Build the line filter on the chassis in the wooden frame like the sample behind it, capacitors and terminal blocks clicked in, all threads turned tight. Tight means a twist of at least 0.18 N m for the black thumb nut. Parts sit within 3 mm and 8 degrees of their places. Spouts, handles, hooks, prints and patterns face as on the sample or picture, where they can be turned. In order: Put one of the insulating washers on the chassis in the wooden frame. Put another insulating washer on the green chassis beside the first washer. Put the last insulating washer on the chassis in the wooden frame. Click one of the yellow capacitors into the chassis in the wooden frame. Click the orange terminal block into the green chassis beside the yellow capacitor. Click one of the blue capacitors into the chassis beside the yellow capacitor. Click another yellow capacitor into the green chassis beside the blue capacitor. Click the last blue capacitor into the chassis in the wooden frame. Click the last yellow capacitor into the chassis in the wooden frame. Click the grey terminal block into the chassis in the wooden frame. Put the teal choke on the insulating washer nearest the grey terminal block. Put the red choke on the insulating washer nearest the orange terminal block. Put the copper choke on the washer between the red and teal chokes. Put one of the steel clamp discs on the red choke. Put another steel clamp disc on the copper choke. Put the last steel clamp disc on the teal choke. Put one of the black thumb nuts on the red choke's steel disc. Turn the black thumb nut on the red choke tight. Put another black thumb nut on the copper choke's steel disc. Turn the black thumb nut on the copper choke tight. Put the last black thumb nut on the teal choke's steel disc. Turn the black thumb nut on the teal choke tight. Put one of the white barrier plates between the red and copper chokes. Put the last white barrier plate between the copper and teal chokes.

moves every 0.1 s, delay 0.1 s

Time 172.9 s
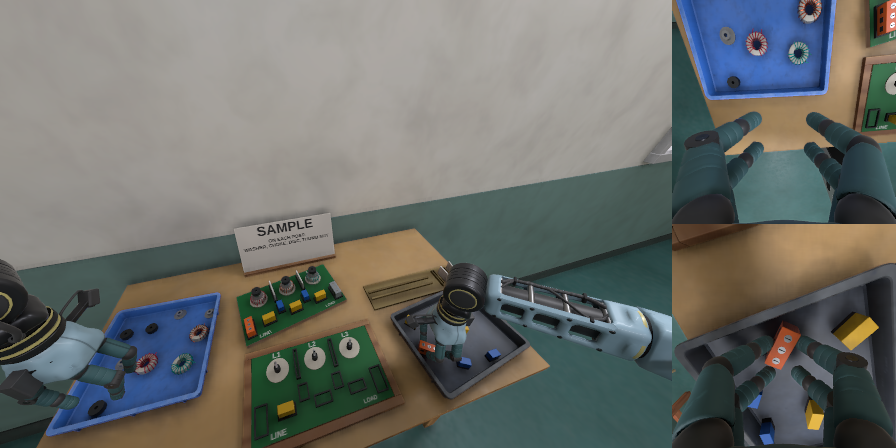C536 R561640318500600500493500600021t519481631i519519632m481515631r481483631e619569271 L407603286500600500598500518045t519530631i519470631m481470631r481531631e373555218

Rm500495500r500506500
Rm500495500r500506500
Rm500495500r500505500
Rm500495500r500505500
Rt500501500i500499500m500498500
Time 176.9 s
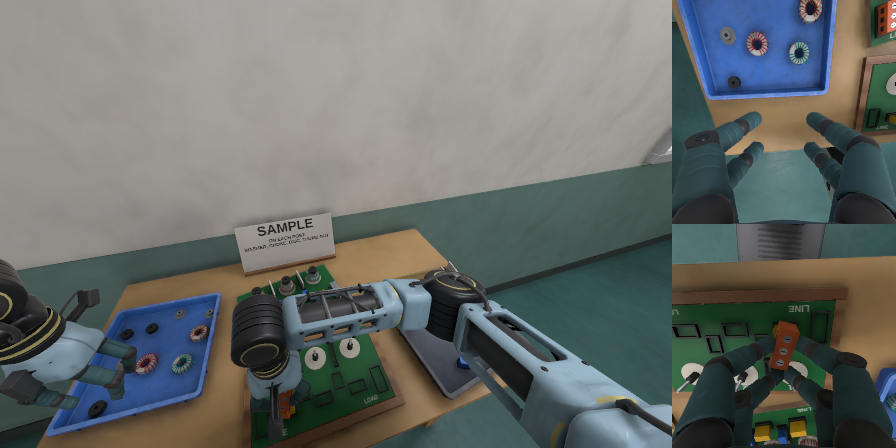C536 R473627290501600500405501468014t518486629i519516630m481505631r481495631e547582307 L408603286500600500598500518045t519530631i519470631m481470631r481531631e373555218

R475514491500485502500
R488519495500492502500
R496520498
R500514499
Rt500517493i499470483
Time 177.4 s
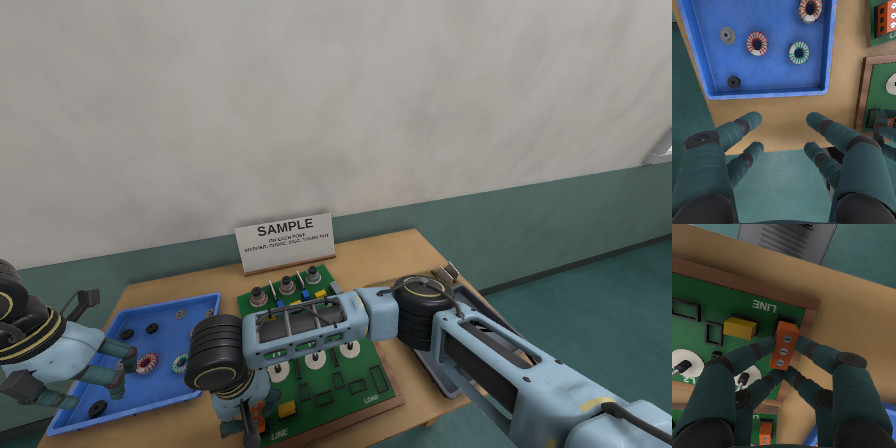C536 R462633286500600500415500447014t518486629i519516630m481505631r481495631e536583304 L408603286500600500598500518045t519530631i519470631m481470631r481531631e373555218

hold
hold
hold
hold
R502499500
hold
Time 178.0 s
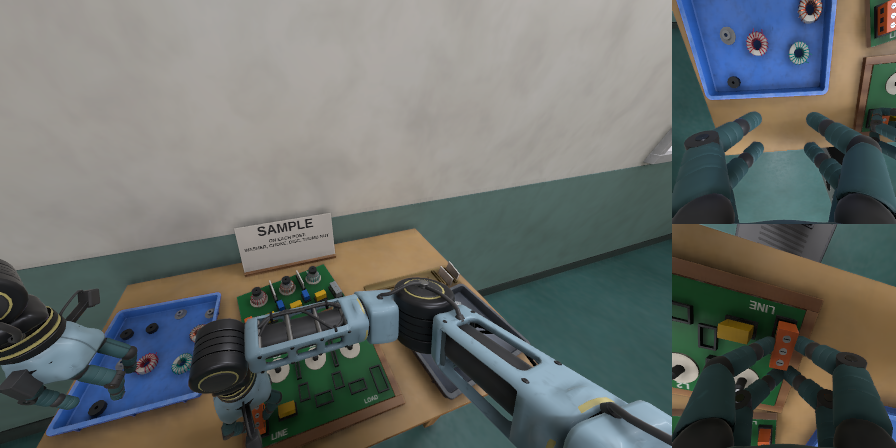C536 R462635286500600500415500447014t518485630i519516630m481505631r481495631e537584304 L408603286500600500598500518045t519530631i519470631m481470631r481531631e373555218

R502499500
hold
hold
R501500499
R501502499500501500500
R501503499
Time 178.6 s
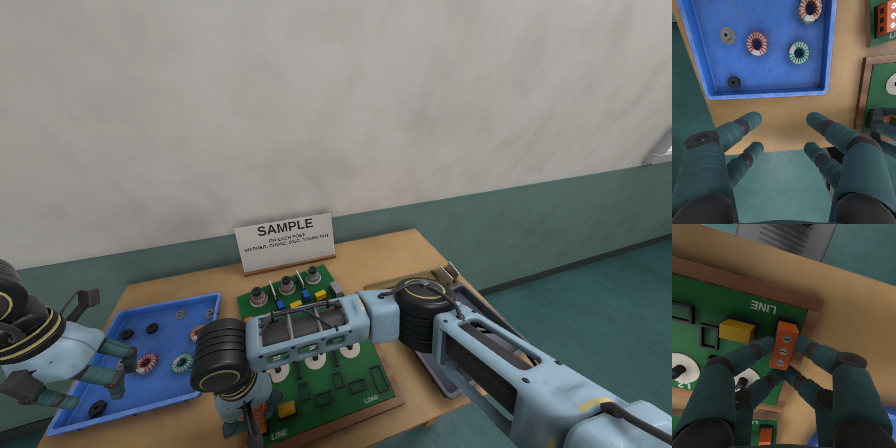C536 R462635286500600500415500447014t518485630i519516630m481505631r481495631e537584304 L408603286500600500598500518045t519530631i519470631m481470631r481531631e373555218

R502503500
R502503500
R501504499
R501504499
R501503498
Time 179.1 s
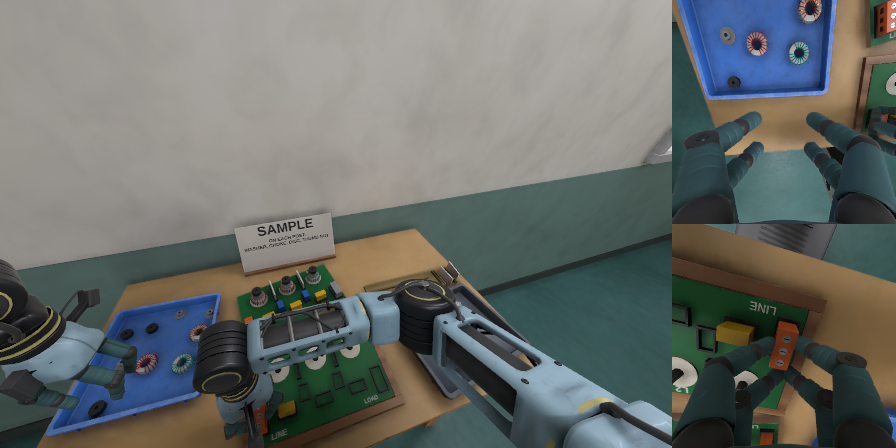C536 R462637286500600500415500448014t518485630i519516630m481505631r481495631e537584303 L408603286500600500598500518045t519530631i519470631m481470631r481531631e373555218

hold
hold
Ri499470483
hold
R501500500i499470483
Rt501521490i499466479m500466475r500533475
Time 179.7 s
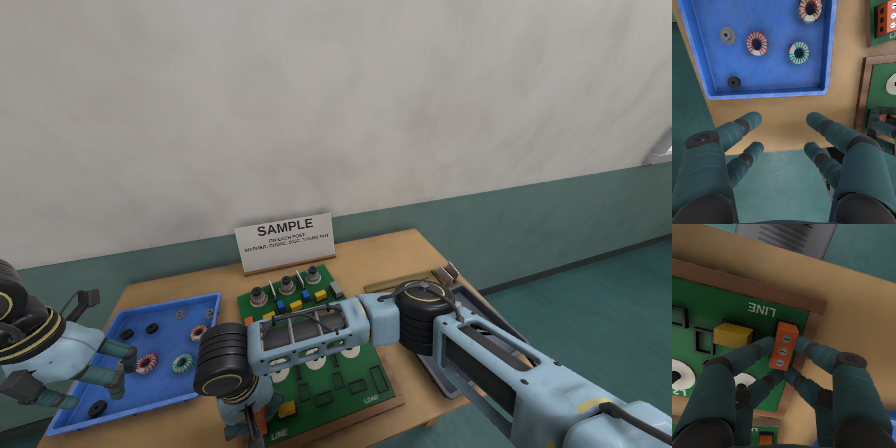C536 R462637286500600500415500448014t518485630i519516630m481505631r481495631e537585303 L408603286500600500598500518045t519530631i519470631m481470631r481531631e373555218

R502502499t501526486i499460471m500461466r500539466
R502505499t501527485i499459469m500460464r500540464
R502507499i499459469
R501510499i499459469
R501512499
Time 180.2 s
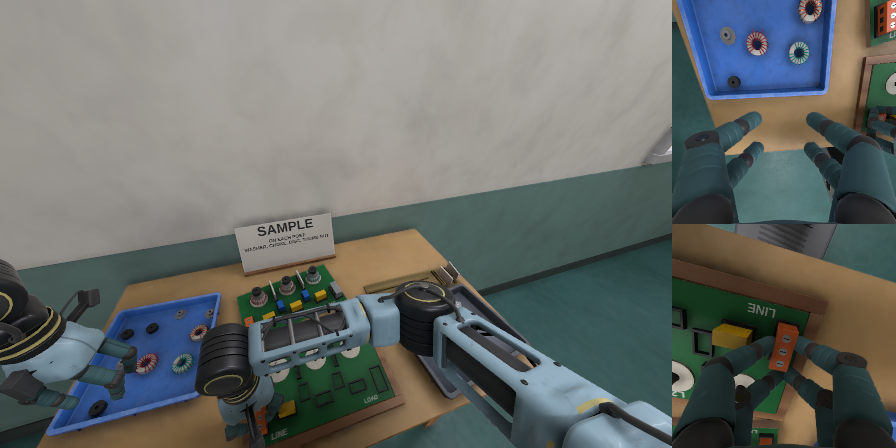C535 R462638286500600500415500448013t519486629i519515630m481504630r481495631e537585303 L408603286500600500598500518045t519530631i519470631m481470631r481531631e373555219

R501514499t499527484i500460471
R502515500
R502514499
R502511499
R502507499
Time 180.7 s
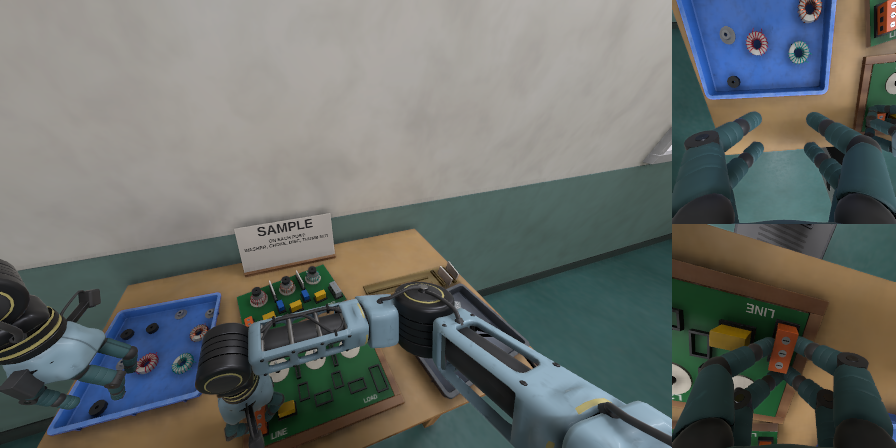C535 R462639287500600499415499448013t518485628i519514629m481504630r481495631e537586304 L407603286500600500598500518045t519530631i519470631m481470631r481531631e373555219

R502503499
R502500499
R502500499
hold
hold
